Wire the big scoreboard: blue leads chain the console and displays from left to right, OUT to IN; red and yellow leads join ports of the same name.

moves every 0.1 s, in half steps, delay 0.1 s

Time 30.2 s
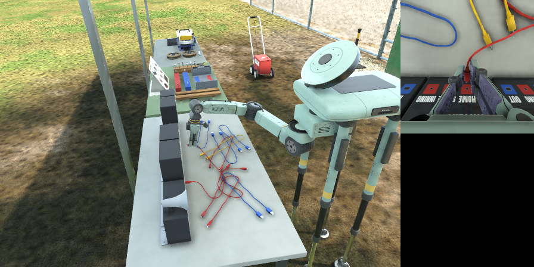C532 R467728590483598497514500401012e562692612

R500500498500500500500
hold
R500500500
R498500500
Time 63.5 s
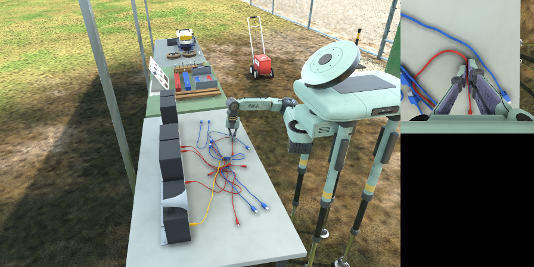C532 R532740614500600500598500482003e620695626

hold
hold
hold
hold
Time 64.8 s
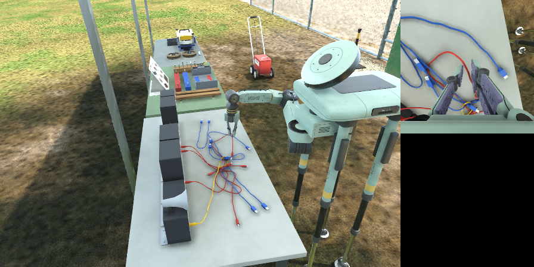C532 R529724606498600497593501464017e617680624

R459500380495540503500e440472492
R461508380493540504500e440474490
R461508380493540504500e435470485
R459510382495538505500e421494488
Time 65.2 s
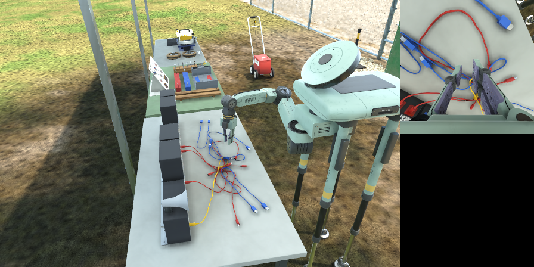C532 R521723581495600494579500439022e605674622

R461512388495538505500e417508489
R462520396493536506500e424500483
R471524412495532505500e434502483
R478526435497526505500e444522491
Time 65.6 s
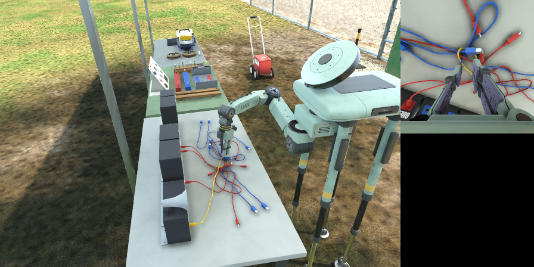C532 R513726557491599493559500419022e588672619

R486524458497520505500e462524495
R493516479
hold
hold
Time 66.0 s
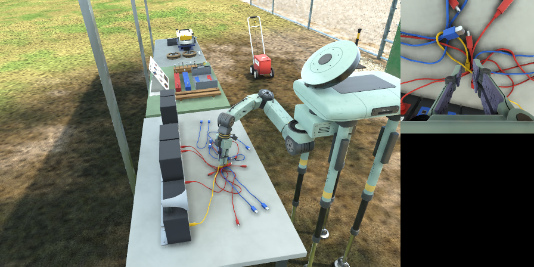C532 R509730547487599493547500412022e579675617

hold
hold
R499500502500492498500
R498500507501482498497
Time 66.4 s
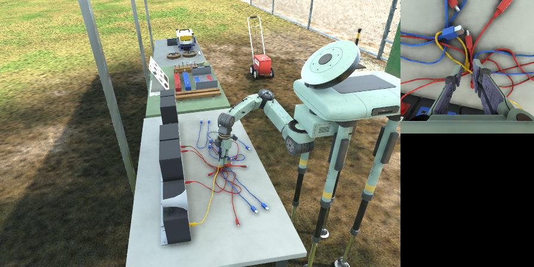C532 R509730547487599493547500412022e580675617

R497502511503470495500
R495502514505458495497
R494504516507450494500e485512497
R494502516507446494500e485508496
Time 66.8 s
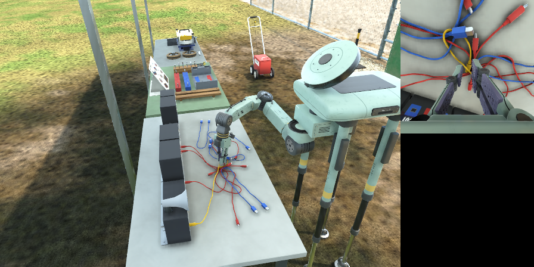C532 R509730549491599493565500424018e578678617

R494502518507444494500e485510496
R494502518509444494496e483512496
R494504518509446496500e485508496
R495502514508452498500
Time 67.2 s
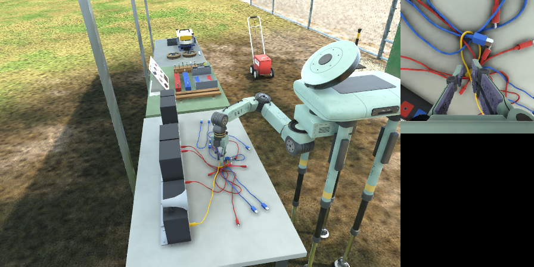C532 R507731553498600496589500455015e574680617

R497502511506466499500
R496502507504478499500
R497502505502488500500
R500500502
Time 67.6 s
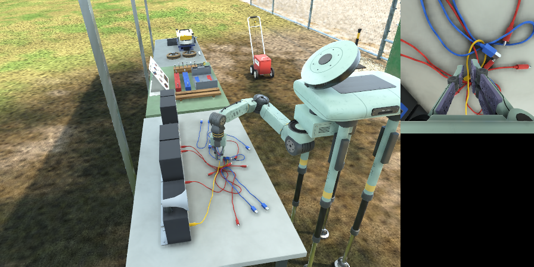C532 R506731555500600500598500480014e573682616

hold
hold
R500510498
R501520498
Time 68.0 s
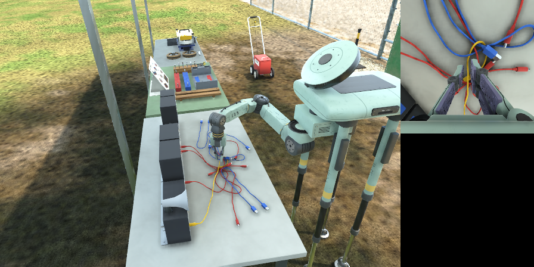C532 R506732556500600500598500483014e573682616

R501524496
R500524498
R500522498e500506502
R501520498e500502500
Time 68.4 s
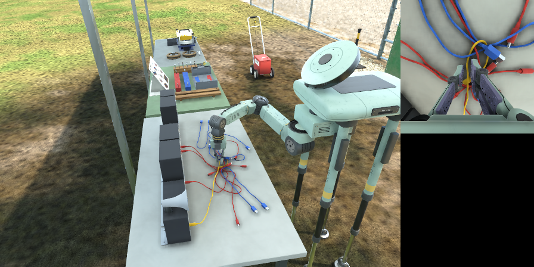C532 R506736555500600500598500483014e572685616

R501512498
hold
R500500500
R500500500500500500485
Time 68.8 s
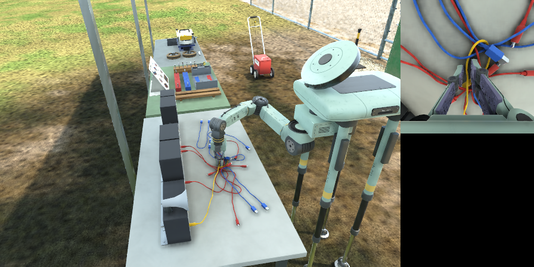C532 R507739555500600500598500482014e572685617

hold
hold
hold
hold
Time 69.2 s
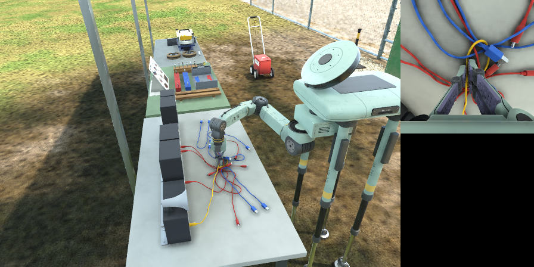C532 R507739555500600500598500483004e572685617

hold
hold
hold
hold
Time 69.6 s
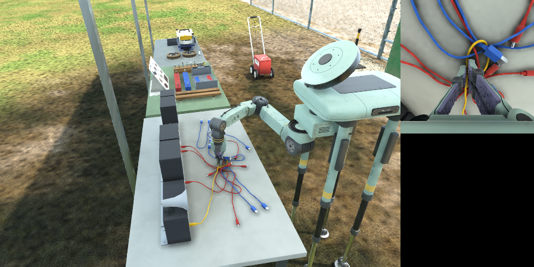C532 R507739555500600500598500482002e572685617

hold
R500484500
R500468500
R501454498
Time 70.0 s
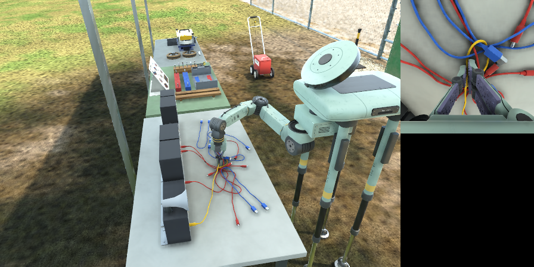C532 R507738555500600500598500482002e572685616

R503452497
R501448498e502470493
R501446498
R501446498
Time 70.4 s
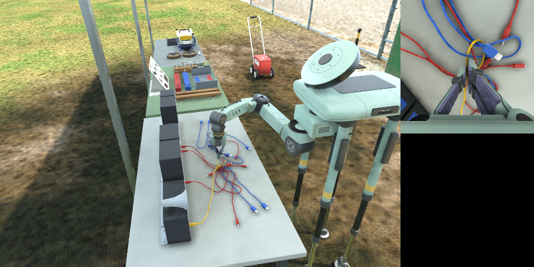C532 R507728554500600500598500482002e572680615

R501450496
R501456498
R501464498e501480494
R500480500e503484495
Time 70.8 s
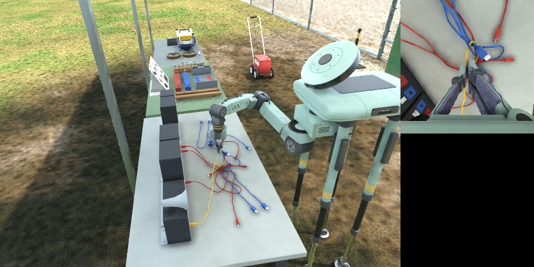C532 R507717554500600500598500482002e572675614

R500492500e501492498
R500500500
hold
hold
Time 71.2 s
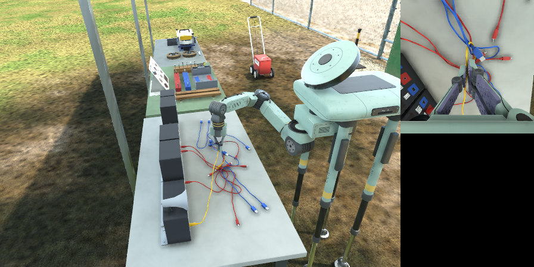C532 R507714554500600500598500482002e572673613

hold
hold
R501484498
R502468493
R503454489
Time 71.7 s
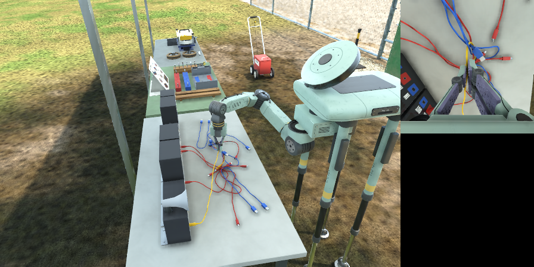C532 R507714553500600500598500482002e572673613

R505448488
R505446488e499468486
R503444489e500466484
R505446488e498470484
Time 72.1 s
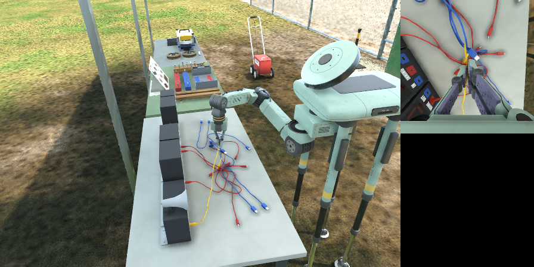C532 R508703551500600500598500483002e571668610

R505446488e498474484
R504452491e497476486
R502466493e497482488
R501480498
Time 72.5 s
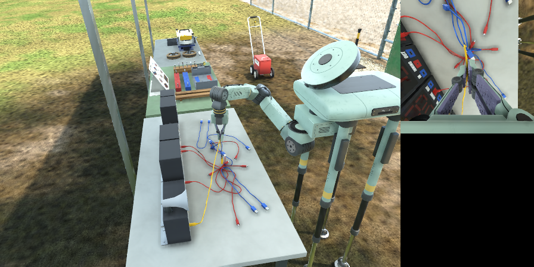C532 R509692549500600500598500483002e571662607

hold
hold
hold
hold
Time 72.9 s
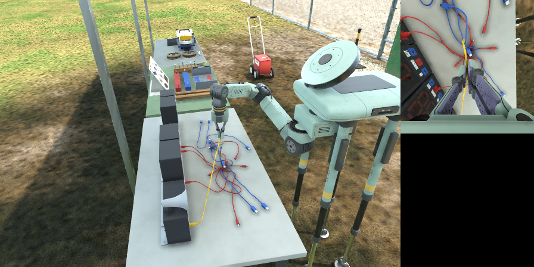C532 R510689548500600500598500483002e571660606

hold
hold
R500484490
R501468477
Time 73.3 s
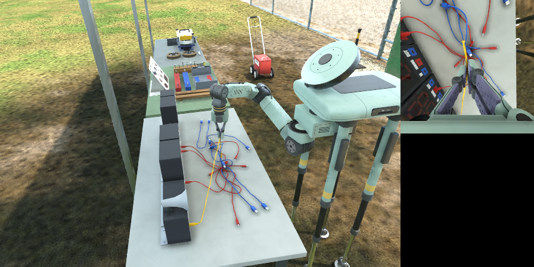C532 R510689548500600500598500483002e571660606

R502454467
R507452459
R523462449e495466472
R541476439e505468478
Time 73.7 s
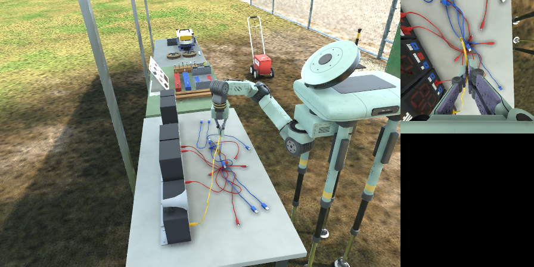C532 R510682543500600500598500482002e568656601

R558494433e493490487
R566508433e480510495
R566516435
R565520437e479506489
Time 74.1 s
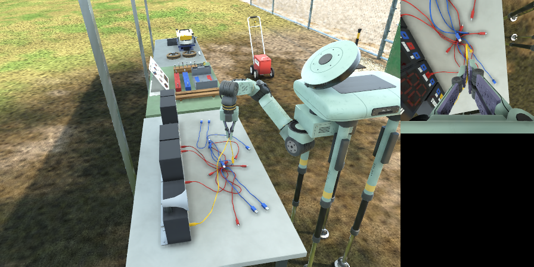C532 R521679528499600501598501483002e566653598

R561522438e470512487
R556526441e470510485
R550528445e462514480
R551528447e463512476
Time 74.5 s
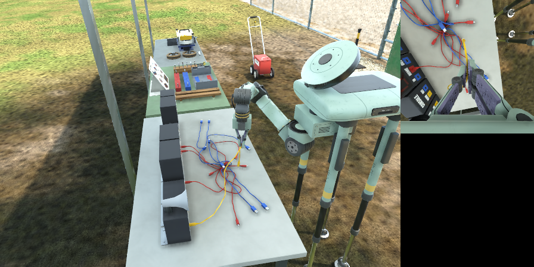C532 R534683515500600500598500482002e561654595

R547528449e465510474
R542526453e460516471
R536522460e465512474
R527520469
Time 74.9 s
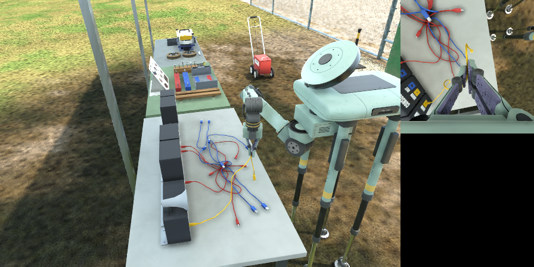C532 R543688505500600500598500482002e553656589

R515510484
R505502495
hold
R500500500
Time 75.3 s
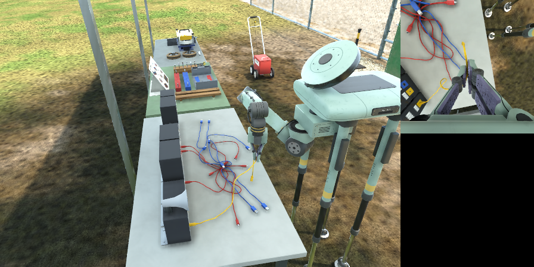C532 R548692500500600500598500482002e551656586

hold
hold
hold
hold
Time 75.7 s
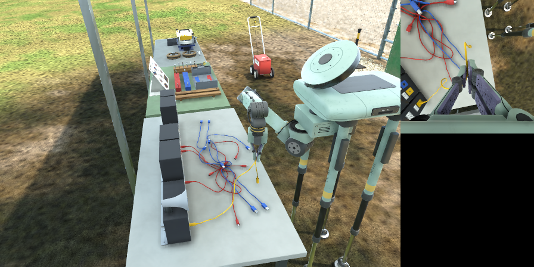C532 R548692500500600500598500482002e551656587

hold
hold
hold
hold
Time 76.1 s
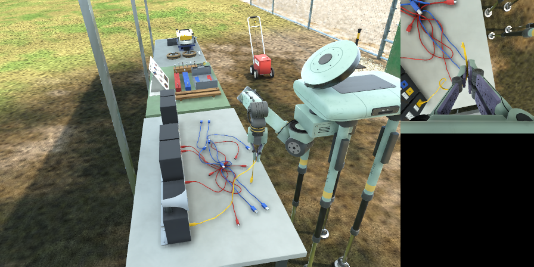C532 R548692500500600500598500482002e551656587

hold
hold
R499518504
R498536511500502500500
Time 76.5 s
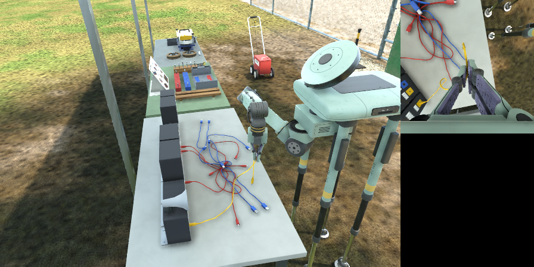C532 R548692500500600500598500483002e551656587

R496550519500504500500
R494556528500508500500
R491558537500516500500e521530542
R486560545500522500500e530528548
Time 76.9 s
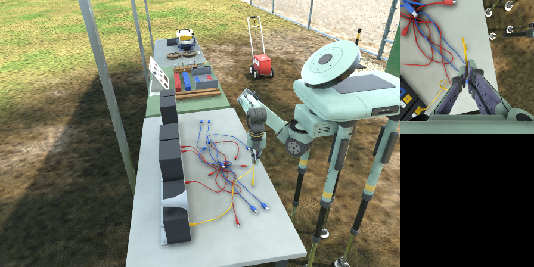C532 R547701504500600500598500479002e551662591

R484558545500526500500
R482556545500528500500
R482556544500530502500
R479556542500532502500
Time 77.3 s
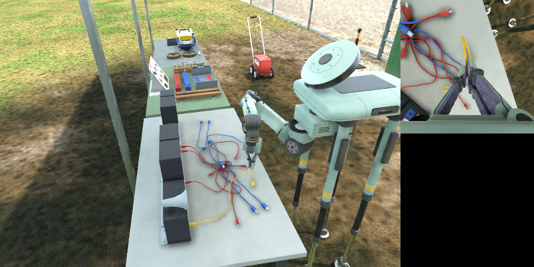C532 R545712512501600500594499465002e557668601

R477554541500532500500e534516529
R476552539500532500500
R477548534500532500500
R476544530500530502500
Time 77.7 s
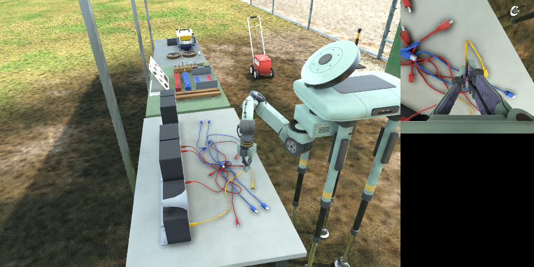C532 R539726522500600500581499442002e564673608

R479538526500526502500
R483532523500522500500
R491518513500512500500
hold
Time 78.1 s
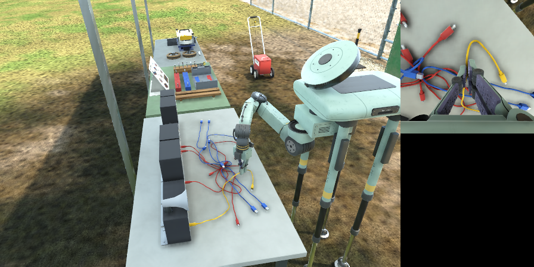C532 R535734527500600500568500427002e568676612

hold
hold
R500508500500500500516
R500512500
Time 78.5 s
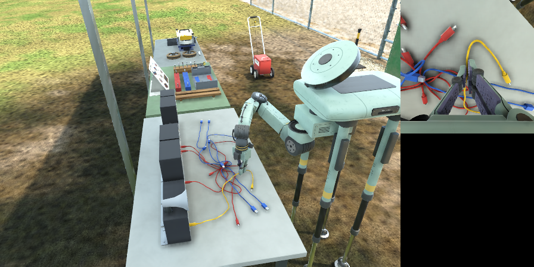C532 R535735528500600500567500426002e568676612

R500494500
R503472495500496500510e501484494
R511466479497484503500e496484491
R523474457493468506500
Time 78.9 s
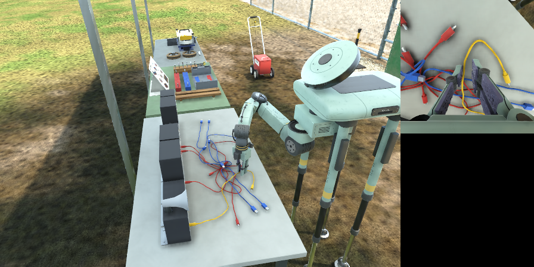C532 R535734528500600500567500426019e568676612

R531490441492456508500
R535504434489450507503
R534510436489452507500
R530508443489460505500e464518480
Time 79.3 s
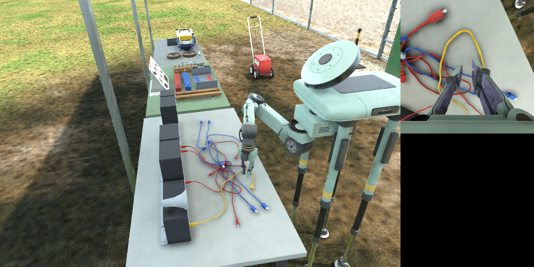C532 R541731516496600493586500449022e562677609

R523506457492468502500
R516504471494480501500
R509502486496490501500
hold
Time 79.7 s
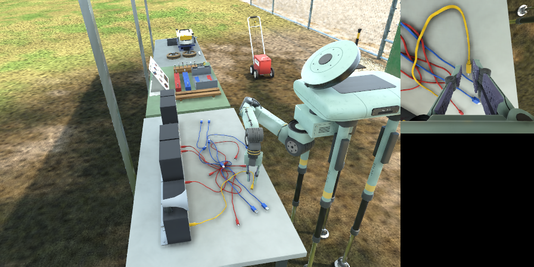C532 R546732508496599487595500469022e555680605

hold
hold
R499520504500504500500
R500538508500508500500
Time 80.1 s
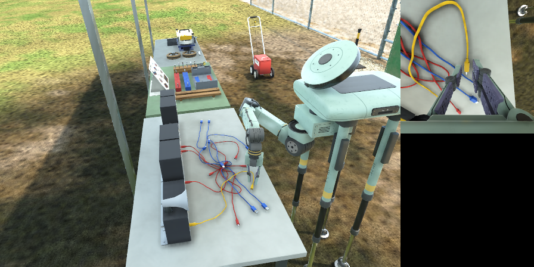C532 R546732506496599486596500472022e555681605

R502540508
R501528504
R500516500
hold
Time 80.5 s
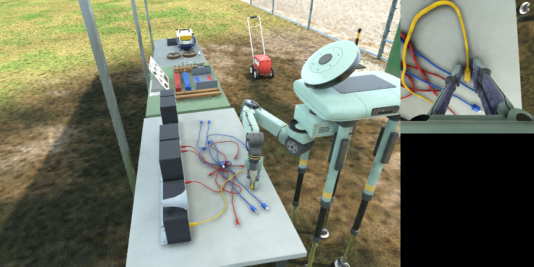C532 R546739508495599486595500469022e556684606

R500504500500500500478
hold
hold
hold
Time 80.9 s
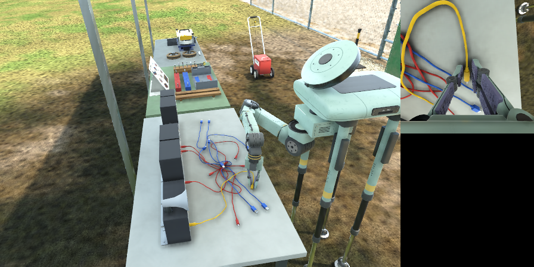C532 R547740508496599486595500469014e556684606

hold
hold
hold
hold
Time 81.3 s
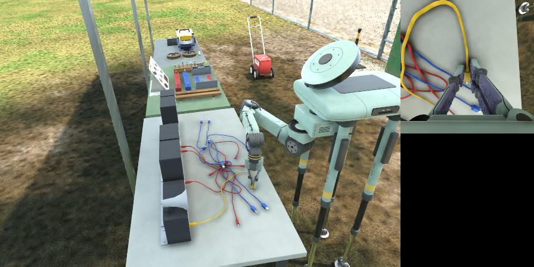C532 R547740508496599486595500469012e556684606

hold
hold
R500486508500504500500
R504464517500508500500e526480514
